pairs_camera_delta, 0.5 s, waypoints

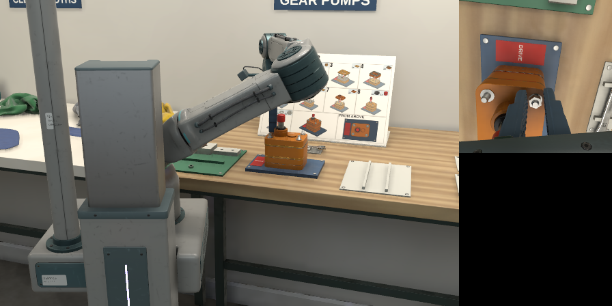R 123 -75 1490, 1 95 31, 14 -31 94, 18. Camera 492, -1 -95 -31

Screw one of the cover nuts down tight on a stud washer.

position x=+1 y=-1 z=+3 rotation rx=+0.2 ry=+33.5 rz=+11.0 grip=-18
